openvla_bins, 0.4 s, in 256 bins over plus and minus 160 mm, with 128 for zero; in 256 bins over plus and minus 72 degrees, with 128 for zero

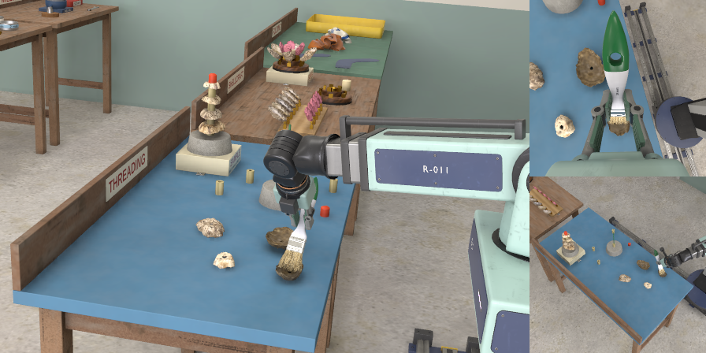R 80 94 1600, 17 60 78, 92 19 -35, 19. Base. Camera 730, 7 -94 -33

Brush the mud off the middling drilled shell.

132 124 136 128 128 128 0 128 128 128
